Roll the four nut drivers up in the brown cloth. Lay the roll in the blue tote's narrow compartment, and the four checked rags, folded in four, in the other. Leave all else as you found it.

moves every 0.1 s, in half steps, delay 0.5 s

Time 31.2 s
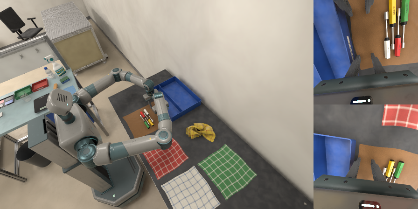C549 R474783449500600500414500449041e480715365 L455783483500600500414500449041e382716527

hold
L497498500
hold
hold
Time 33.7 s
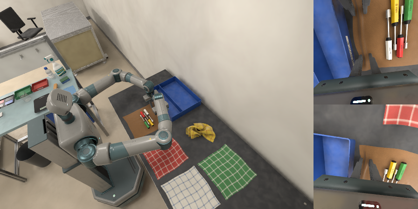C549 R474784449500600500414500449020e480715364 L454785483501600500414501449019e381718528

R489504494 L489506494
R490506493500500500497 L489506494500500503497
R489506491 L487506493500500503500
R490506493
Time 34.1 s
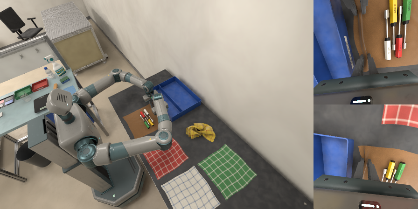C549 R473784449500600500414500449015e480715364 L454785483501600500414501449015e381718528

R490506493 L487504493
R490504493
L492506494
R493506496 L493506496
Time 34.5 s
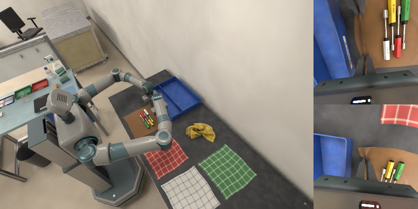C549 R472784448501600501414501449007e480715363 L453785482501600500414501449007e381718528

hold
hold
hold
hold
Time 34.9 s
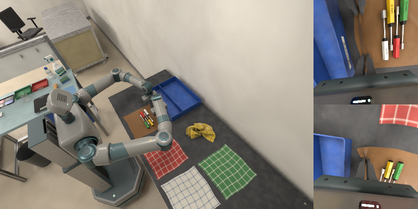C549 R471784448501600501414501449007e480716363 L452785482501600500414501449007e380718528

hold
Re499502504 Le501502496
Re497498503 L494508497e501498496
Re496494504 Le501494496
R494508497e496492504 Le500492494
Re496490504 Le500490494
Re496488504 Le501486493
Re496488504 Le501486493
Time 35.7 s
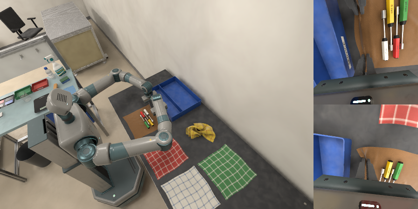C549 R471784448501600501414501449007e480715363 L452785482501600500414501449007e380717528

Re494488506 Le501486493
Re493488504 Le500488492
Re493486504 Le500486492
Re493486504 Le500484492
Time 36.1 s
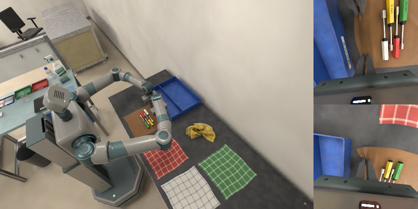C549 R471784448501600500414501449007e480712363 L452785482501600500414501449007e380714528

Re493486504 Le500484492
Re491486506 Le502486490
R494506497e491486506 Le500486489
Re491484506 Le500484489
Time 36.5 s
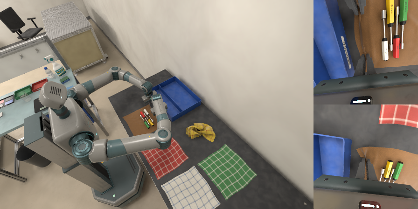C549 R471784448501600500414501449007e479709363 L452785482501600500414501449007e380711527

Re490484507 L494506497e500482489
Re491488506 Le502486490
Re493492504 Le500492492
hold
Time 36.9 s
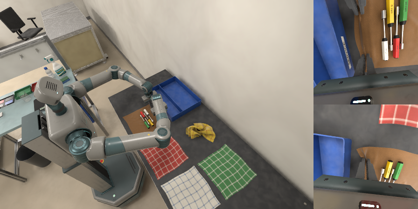C549 R471784448501600500414501449007e478705364 L452785482500600500414501449007e379707526

hold
hold
hold
R493498496 L493498496500500500500
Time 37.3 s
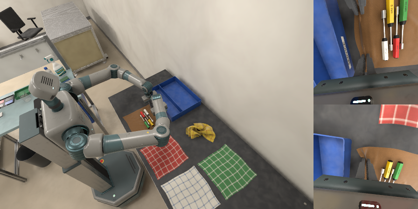C549 R471784448501600500414501449007e477702364 L452785482501600500414501449007e379703525

R493488496501500499500 L492488494501500499500
R490474493503500494500 L486474491503500494500
R489460491504500490500 L486460491504500490500
R485454490507500487500 L480454488507500487500
R479458487510500485500 L478456486510500485500
R475464486510500482500 L473462484510500482500
